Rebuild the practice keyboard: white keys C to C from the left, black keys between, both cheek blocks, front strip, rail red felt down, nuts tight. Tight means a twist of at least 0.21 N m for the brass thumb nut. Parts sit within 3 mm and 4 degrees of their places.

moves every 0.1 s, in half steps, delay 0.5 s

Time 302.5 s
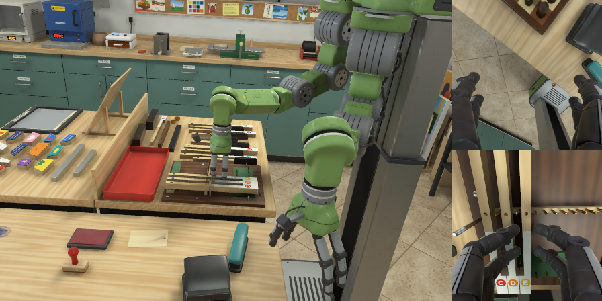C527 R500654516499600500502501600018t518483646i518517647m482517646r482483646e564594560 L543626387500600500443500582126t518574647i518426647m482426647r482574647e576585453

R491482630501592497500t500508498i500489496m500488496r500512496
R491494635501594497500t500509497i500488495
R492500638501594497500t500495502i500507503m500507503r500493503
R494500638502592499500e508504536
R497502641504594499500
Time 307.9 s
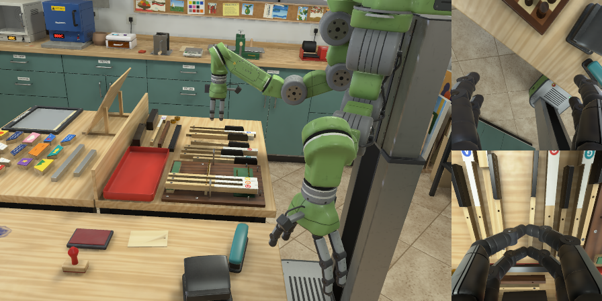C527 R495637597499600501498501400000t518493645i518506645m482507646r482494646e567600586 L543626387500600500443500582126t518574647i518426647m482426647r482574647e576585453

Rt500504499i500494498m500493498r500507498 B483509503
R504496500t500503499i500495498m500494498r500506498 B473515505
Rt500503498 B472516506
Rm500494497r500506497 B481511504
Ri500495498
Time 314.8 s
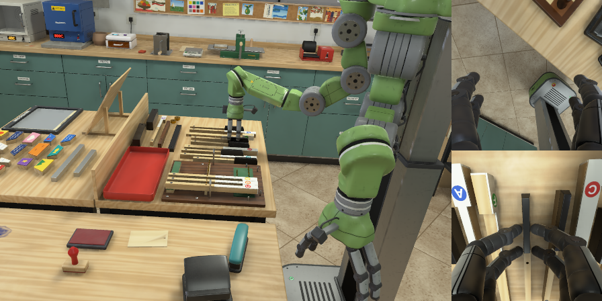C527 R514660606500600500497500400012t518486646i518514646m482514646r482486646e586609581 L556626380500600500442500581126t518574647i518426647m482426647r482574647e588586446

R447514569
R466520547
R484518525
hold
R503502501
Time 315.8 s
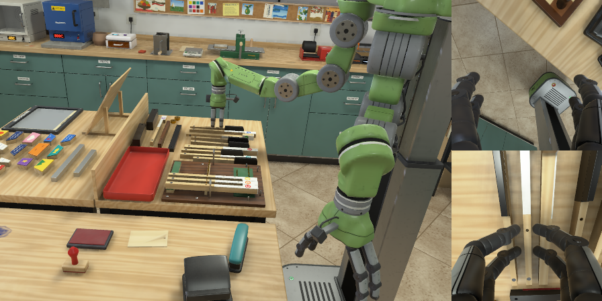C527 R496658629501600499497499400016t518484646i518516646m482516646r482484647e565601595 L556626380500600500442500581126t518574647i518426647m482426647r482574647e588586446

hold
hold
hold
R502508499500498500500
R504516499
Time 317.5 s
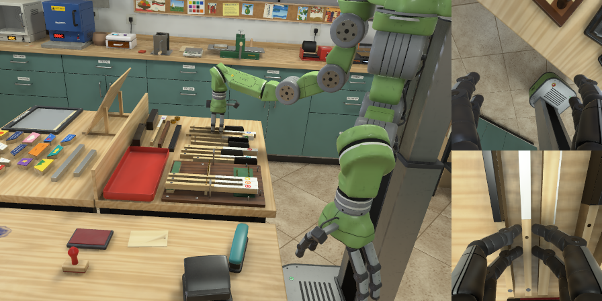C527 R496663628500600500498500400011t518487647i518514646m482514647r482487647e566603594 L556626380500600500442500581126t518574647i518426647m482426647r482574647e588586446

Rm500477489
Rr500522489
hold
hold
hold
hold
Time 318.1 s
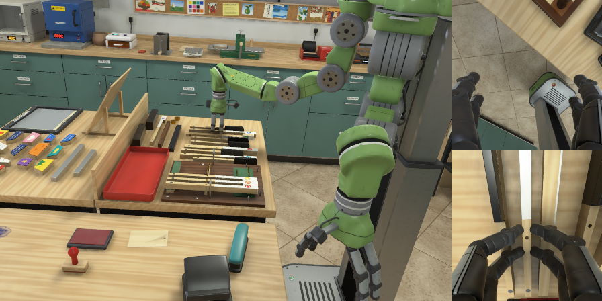C527 R496664628500600500498499400007t518489646i518512646m482512646r482489646e566604594 L556626380500600500442500581126t518574647i518426647m482426647r482574647e588586446

R503496501
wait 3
R502486499
R501470504
R502450516
R502442533
R501458559
R501488581499498498500
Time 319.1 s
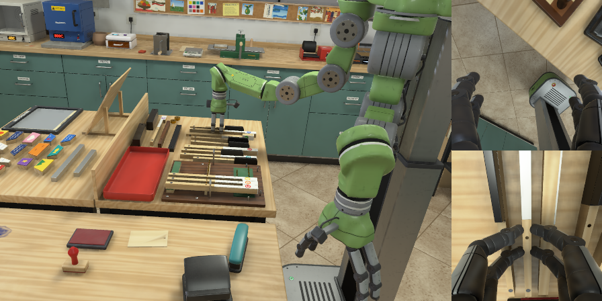C527 R496663628500600499498499400007t518489646i518512646m482512646r482489646e566603594 L556626380500600500442500581126t518574647i518426647m482426647r482574647e588586446

R501522583
R501542572
R503540548
R503526525
R503512507
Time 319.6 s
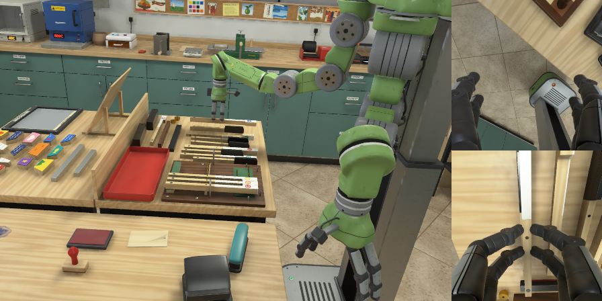C527 R496652637499600499498499400007t518489646i518512646m482512646r482489646e564599598 L556626380500600500442500581126t518574647i518426647m482426647r482574647e588586446

hold
hold
hold
hold
hold
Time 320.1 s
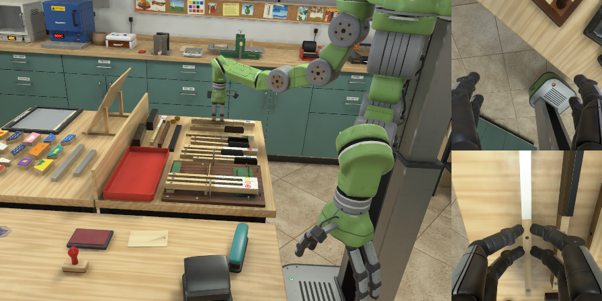C527 R496661651501600499499499400007t518489646i518512646m482512646r482489646e559596607 L556626380500600500442500581126t518574647i518426647m482426647r482574647e588586446

R500500500
R500504500
R502506499
R503506501
R503506501
R500506500
R502504499
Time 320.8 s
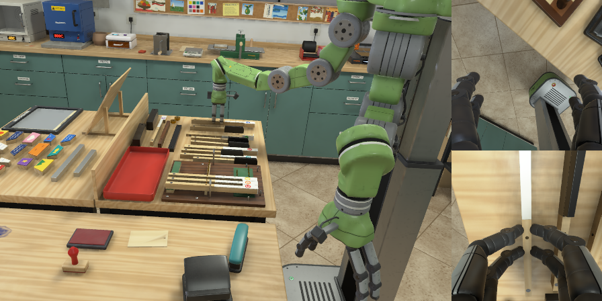C527 R496661651500600499499499400007t518489646i518512646m482512646r482489646e559597607 L556626380500600500442500581126t518574647i518426647m482426647r482574647e588586446

hold
hold
hold
Rt500508497i500488495m500488495r500512495
Rt500499500i500499500m500499500r500501500
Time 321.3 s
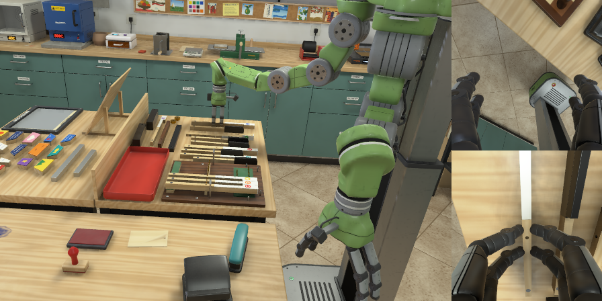C527 R496663651500600499499499400007t518489646i518512646m482512646r482489646e559597607 L556626380500600500442500581126t518574647i518426647m482426647r482574647e588586446

Ri500501500m500501500r500499500
Rt500499500i500502500m500501500r500499500
Rt500499499m500501499r500499499
hold
Rm500501500
hold
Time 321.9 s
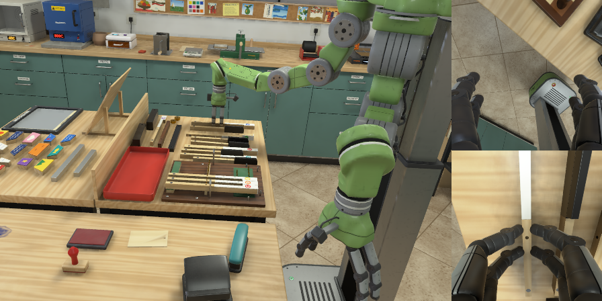C527 R496664651500600499499499400008t518489646i518512646m482512646r482489646e559597607 L556626380500600500442500581126t518574647i518426647m482426647r482574647e588586446

R500496500
R500490500
R499480492
R493470477r500499501
R480464452t500493501i500506500m500506500r500493501
R466468421500502500500
R458478400t500494501i500506500r500494500
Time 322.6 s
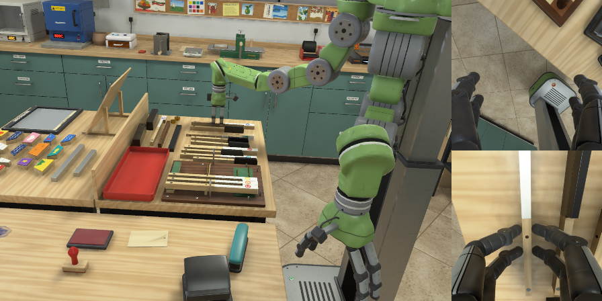C527 R496663651500600499499499400013t518486645i518515646m482515646r482486646e559597607 L556626380500600500442500581126t518574647i518426647m482426647r482574647e588586446

R456490395
R462500410r500498500
R472508438t500499500
R486510469
R498506488
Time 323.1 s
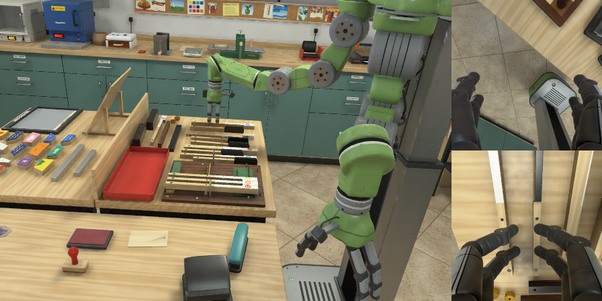C527 R490656638500600500498500400023t518480646i518519646m482520646r482481647e558597602 L556626380500600500442500581126t518574647i518426647m482426647r482574647e588586446

hold
hold
R501498502500502500500
hold
R503500501500500500500
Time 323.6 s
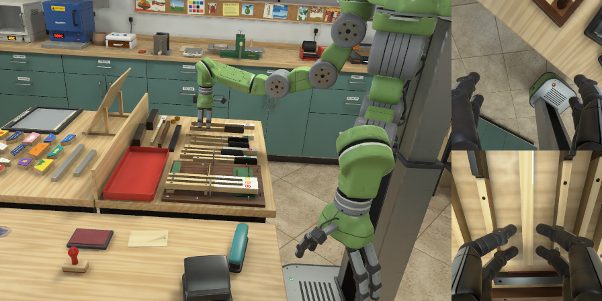C527 R482657621500600500498500400027t518479646i518521646m482521646r482479646e554597594 L556626380500600500442500581126t518574647i518426647m482426647r482574647e588586446

hold
R503500501
R503508501
R503516501
R504520500
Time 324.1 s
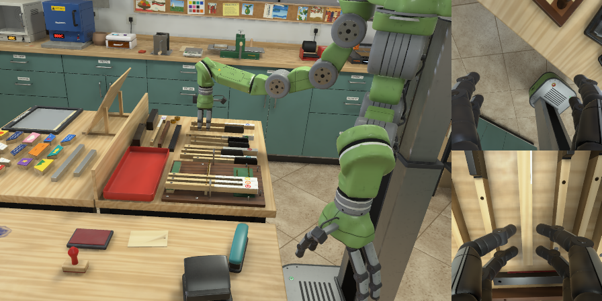C527 R482657621500600500497500400027t518479646i518521646m482521646r482479646e554597594 L556626380500600500442500581126t518574647i518426647m482426647r482574647e588586446

R504520499
R502520499
R503518501
R503516501
R503516501t500502500i500499500m500498500r500502500
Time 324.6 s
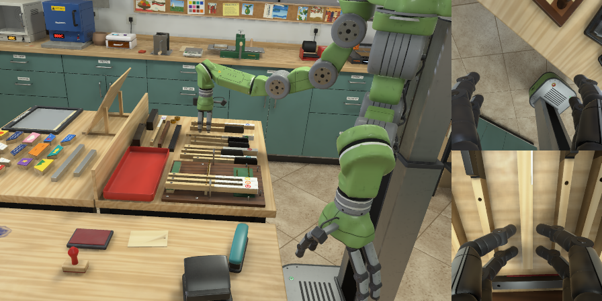C527 R482659621500600500497500400027t518479646i518521646m482521646r482479646e555598594 L556626380500600500442500581126t518574647i518426647m482426647r482574647e588586446

R500510500t500504500i500496500m500496500r500505500
Rt500504500m500496500
Rt500504500m500496500r500505500
Rt500504500i500496500m500496500r500505500
Rt500504500m500495500r500502500
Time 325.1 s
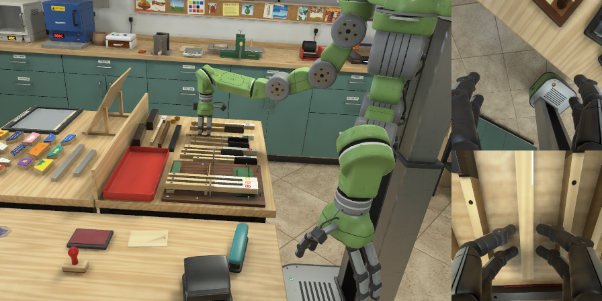C527 R483665621500600500497500400027t518479646i518521646m482521646r482479646e555600594 L556626380500600500442500581126t518574647i518426647m482426647r482574647e588586446

Rt500501500i500500501m500499500
Rt500510495i500486494m500484493r500516493
R503500501t500521490i500472486m500471485r500530485
Rt500527485i500463477m500462476r500538476
Ri500464478m500463477r500537477
Rr500536478
Ri500464479m500463478
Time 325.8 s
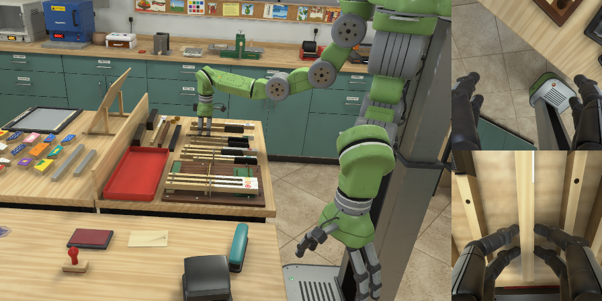C527 R482666621500600500497500400018t518484647i518517647m482517647r482483647e555600594 L556626380500600500442500581126t518574647i518426647m482426647r482574647e588586446

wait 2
R503492501
R503486501
R502474499
R502464499
R502458499
R503462501
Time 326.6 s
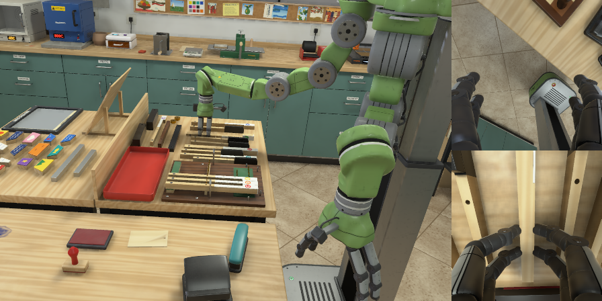C527 R483666621500600500497500400014t518486645i518516645m482515646r482486646e555600594 L556626380500600500442500581126t518574647i518426647m482426647r482574647e588586446

R501474502
hold
hold
hold
R497492493 L491500505501506502500t500497500i500503500m500503500r500497500
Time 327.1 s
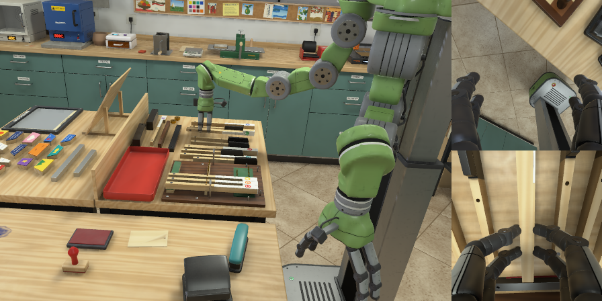C527 R483659621500600500497500400014t518486645i518516645m482515646r482486646e555599594 L556626380500600500442500581126t518574647i518426647m482426647r482574647e588586446

R491484482498500501500 L478500510501516504500t500492500i500509500m500509500r500491500
R481472467494500502500 L456502521503530507500t500488500i500512500m500512500r500488500
R473462450490500502500e478476491 L437504530505542513500t500489500i500511500m500511500r500489500
R464448432486500503500e472468487 L416504544504554518500t500492500i500511500m500511500r500489500
R462438420484502504500e472468483 L403502556505564519500t500494500i500511500m500511500r500489500
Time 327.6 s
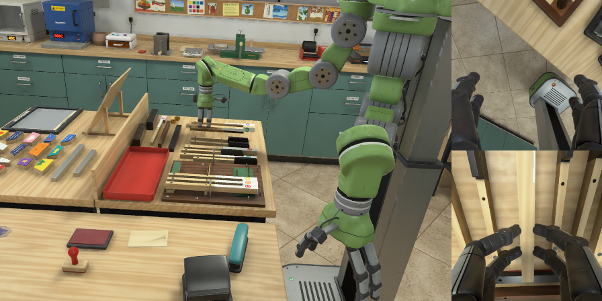C527 R482656621500600500497500400014t518486645i518516645m482515646r482486646e555597594 L556626380500600500442500581126t518574647i518426647m482426647r482574647e588586446

R465434413484502502500e470468482 L401502565506568521500t500495500i500511500m500511500r500489500e476502511
R469430411484500502500e469466480 L403500571505570524500t500495500i500511500m500511500r500489500e476500511
R473430412484498502500e471466479 L407498578505570526500t500493500i500511500m500511500r500489500
R480430412483498500500e473466478 L411496582505568526500t500492500i500511500m500511500r500489500
R485428409483498500500e476466477 L416494589505566526500t500491500i500512500m500512500r500488500
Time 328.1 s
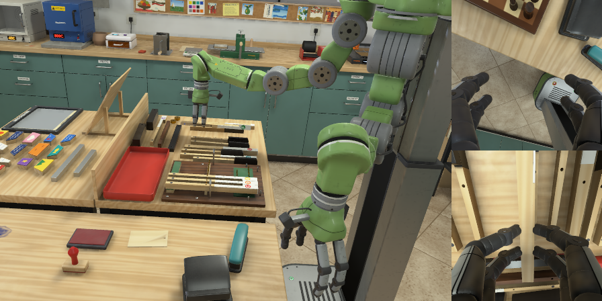C527 R477649612499600495497495400014t518486645i518515645m482515646r482486646e551593592 L544627385494600504464494593106t518561647i518439647m482439647r482561647e585587447

R489428408482498498500e482462475 L421494592504566528500t500491500i500512500m500512500r500488500
R493428408482498498500 L425490596505566530500t500491500i500512500m500512500r500488500
R499428413484498497500 L431488601505566530500t500492500i500512500m500512500r500488500
R503436422486498497500 L437488605503566531500t500489500i500505500m500505500r500494500
R507448438488498496500 L442488607504564533500t500488500i500506500m500506500r500494500
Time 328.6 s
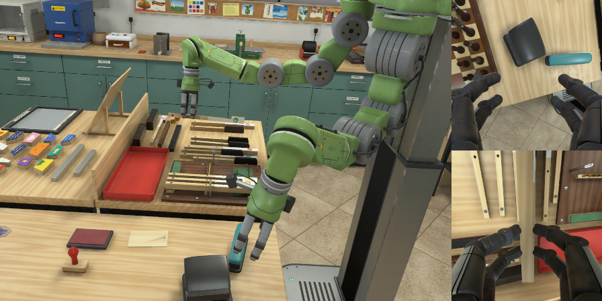C527 R468632588497598481497481402014t518486645i518515645m482515646r482486646e544585586 L517627404481597516528490595080t518552647i518455647m482455647r482545647e578589449

R506462459491498499500 L447484610506562532500t500488500
R506476476494498500500 L452482612506560534500t500496499i500509498m500509498r500491498
R505488490 L458480616507560536500t500486496i500524492m500524492r500477492
R504496499497500499500 L465480618507560536500t500498500i500502500m500502500r500499500
R503498501 L472478619508558538500t500489498i500509497m500509497r500491497
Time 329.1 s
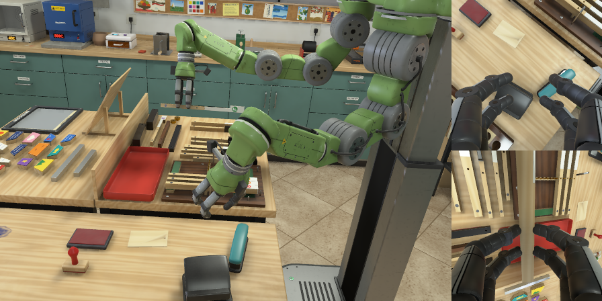C527 R465611561499594466498466406014t518486645i518515645m482515646r482486646e540576579 L495625433472589536583503556047t518537647i518473647m482473647r482527647e572592454

L477478620508556540500t500503502i500487504m500487504r500512504
L485478619510554539500i500491502m500491502
L490474621511554541500
Rt500524487i500464478r500535479 L496472619511552541500
L501472621514552542500r500502500
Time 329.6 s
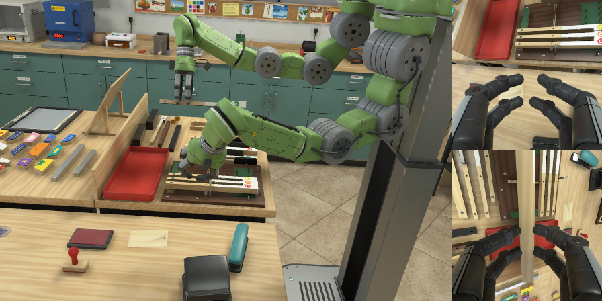C527 R466606555500592462499462408014t518486645i518515645m482515646r482486646e539574577 L483621463473578556595529505014t518520645i518490643m482490643r482511643e567594459

L508470619514550544500
L515470618516548543500
L520470616518546542500
L523468613518544542500
L524472598519536538500
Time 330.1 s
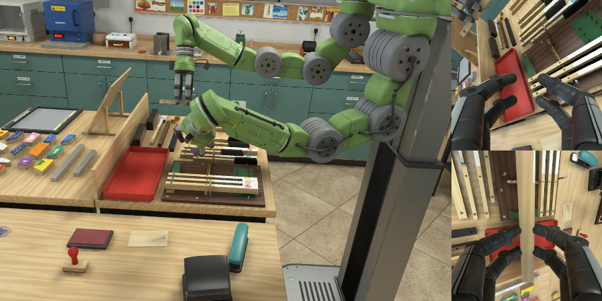C527 R466606555500592461499461408014t518486645i518515645m482515646r482486646e539573577 L478614496480564574571562465028t518523647i518478646m482478646r482522647e563597467

L523474579516528532500
L520482554512520521500
L515488533508512514500
L508494514505506507500
hold
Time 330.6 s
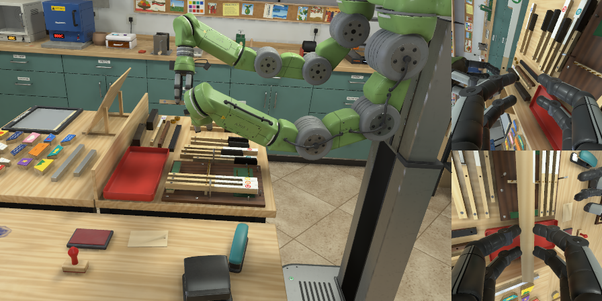C527 R466606555500592461499461408014t518486645i518515645m482515646r482486646e539573577 L482606528495547588523586455029t518523647i518477646m482477646r482523647e560599475

hold
hold
hold
hold
hold
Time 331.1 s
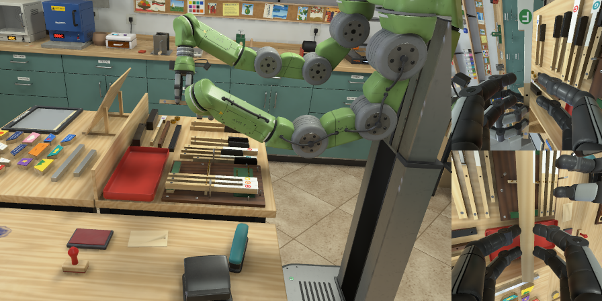C527 R466606555500592461499461408014t518486645i518515645m482515646r482486646e539573577 L486602541502539592499592461029t518523647i518477646m482477646r482523647e559600479

hold
L503504507
L504508518
L507510523
L507508525
L507508525500498500500
L505508524
L504508522
L504506516
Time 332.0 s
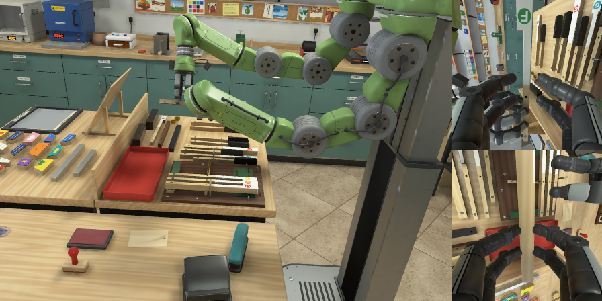C527 R466606555500592461499461408014t518486645i518515645m482515646r482486646e539574577 L487603543502538592499592462029t518523647i518477646m482477646r482523647e559601479

L504504509
Le492508501
hold
Lt500497500i500502500m500502500r500497500
Lt500494500i500504500m500504500r500495500
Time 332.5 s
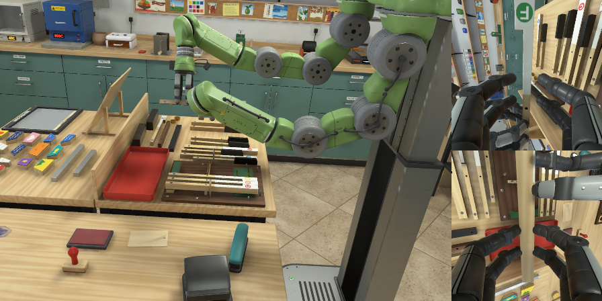C527 R466606555500592461499461408014t518486645i518515645m482515646r482486646e539573577 L487606549502538592500592462029t518523647i518477646m482477646r482523647e561602482

Lm500505500
Lt500494500i500504500m500505500r500495500
Lt500494500i500505500m500505500r500495500
Lt500495500m500505500r500495500
Lt500494500i500505500m500505500r500495500
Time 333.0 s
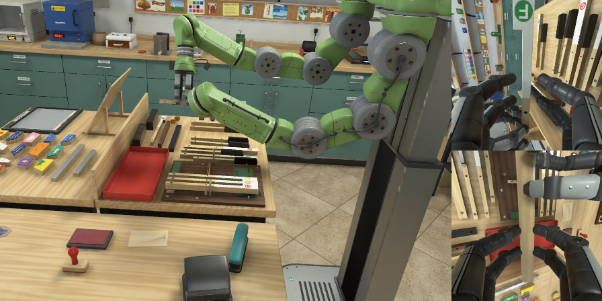C527 R466606555500592461499461408014t518486645i518515645m482515646r482486646e539573577 L488607551502538592500592462029t518522647i518478646m482478646r482523647e561603482

Lt500494500i500505500m500505500r500495500
Lt500499499i500505500m500501500r500495500
Lt500500499i500499500m500500499r500495500
Lt500493497i500506497m500507497r500494497
Lt500486495i500515494m500516494r500486493
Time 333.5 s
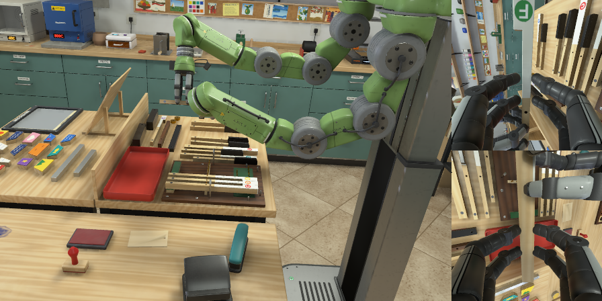C527 R466606555500592461499461408014t518486645i518515645m482515646r482486646e539573577 L488607551502538592500592462014t518514647i518483646m482484646r482516647e561603482

Lt500481492i500524488m500525489r500478488
Lt500481491i500526487m500526487r500477487
Lt500482491r500477488
hold
hold
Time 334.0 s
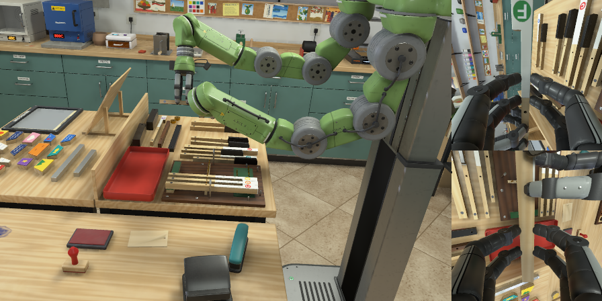C527 R466606555500592461499461408014t518486645i518515645m482515646r482486646e539573577 L488607551502538592500592462009t518510647i518486647m482486646r482511647e561603482

Rt500513495i500480491m500480491r500519492
Rt500499500i500499500m500499500r500501500
Ri500501500m500501500r500499500
Rt500499500i500501500m500501500r500499500
Rt500499499i500501499m500501499r500499499
Rt500498500i500502500m500502500r500498500
Rt500490500i500509500m500509500r500490500
Ri500510501
Ri500507500
Ri500503500
R504486505
R503466514
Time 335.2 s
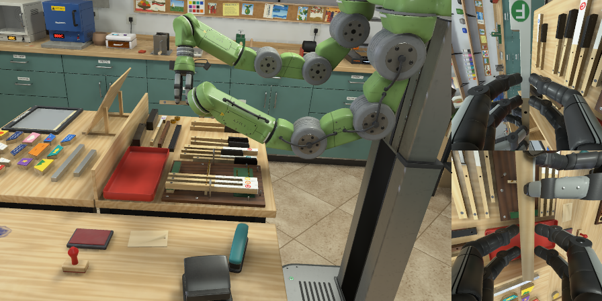C527 R466606555500592461499461408021t518482646i518519646m482519646r482482646e539573577 L488607551502538592500592462006t518509647i518487646m482487646r482510646e561603482

R503448520
R504444522e495446510 Le496500500
R507458523503502501500e504450509 Le496502500
R512482527504504500500e512470508 Le496502500
R527512543510508498500e525498510 Le496504500
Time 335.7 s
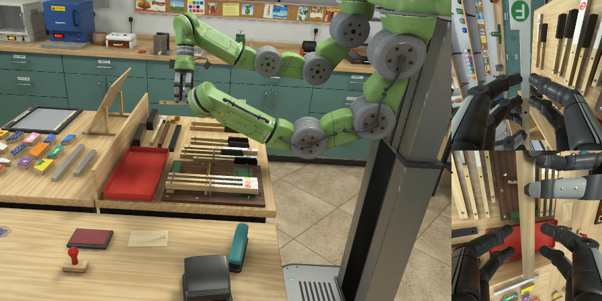C527 R466604556500592461499461408038t518474646i518527646m482527646r482473646e539573577 L488607551502538592500592462006t518509647i518487646m482488646r482510646e561603482

R541536568516512498500e540520515 Le496504500
R553558591521516499500
R562574607525518497500e561542520 Le496502500
R566584612526520496500e563544519
R566588614526520495500e558550517 Le496494501
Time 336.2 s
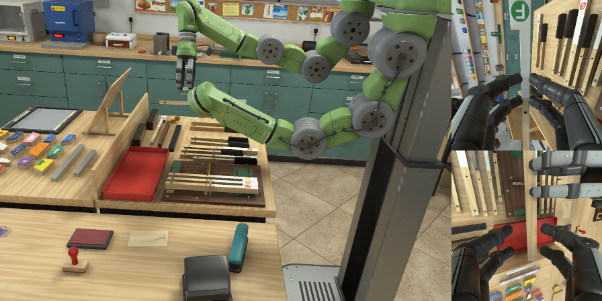C527 R467595562499593463498463407038t518474646i518527646m482527646r482473646e540562580 L488607551502538592500592462006t518509647i518487646m482488646r482510646e561603482

R562586609526520495500e549550516
R557582600525518493500
R547570580519516495500
R531548555514510497500
R518526530509506496500
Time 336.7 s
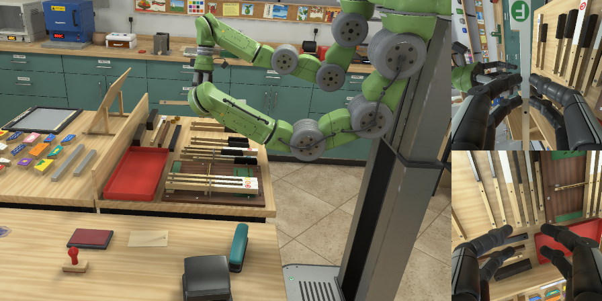C527 R482613589496598483481482403038t518474646i518527646m482527646r482473646e555572584 L488607551502538592500592462006t518509647i518487646m482488646r482510646e560605482

hold
hold
hold
hold
hold
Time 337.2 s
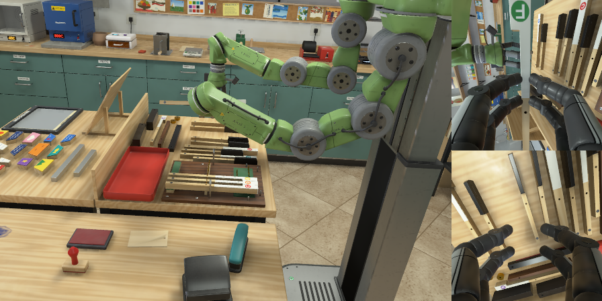C527 R493631611499600499468499405038t518474646i518527646m482527646r482473646e566583588 L488607551502538592500592462006t518509647i518487646m482488646r482510646e560604482

R503498497
hold
hold
hold
L504506499496500500500
L507518497489502500500
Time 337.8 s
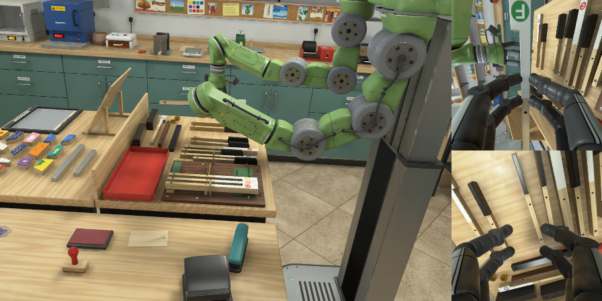C527 R494631612500600500467500406038t518474646i518527646m482527646r482473646e566584588 L488607551502538592500592462006t518509647i518487646m482488646r482510646e560604482

L511538496481502501500
L517556494470502500500
L521572488461504500500
L525584480453504501500
L524588467447504501500
L525584459445504501500
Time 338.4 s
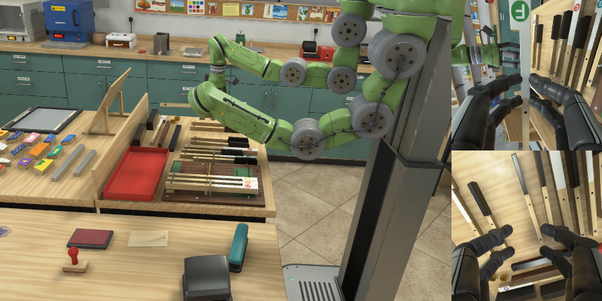C527 R494631611500600500467500406038t518474646i518527646m482527646r482473646e566584587 L488609551502542591500591458006t518509647i518487646m482488646r482510646e560604483

L523576448443502502500
L523570442441502503500
L518558435441502503500
L517548432441500503500
L514532435448500504500
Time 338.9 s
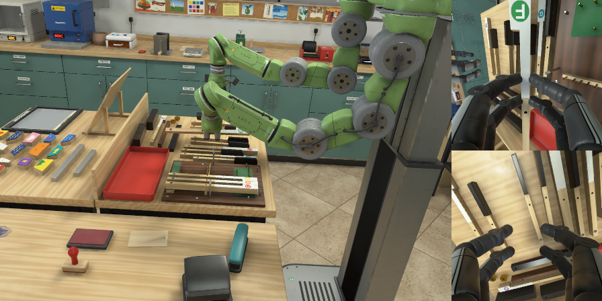C527 R494631611500600500467500406038t518474646i518527646m482527646r482473646e566584587 L493632544505575566497566425006t518509647i518487646m482488646r482510646e563605485

L512518446457500505500
L509508460472500504500
L505504474482500503500
hold
hold
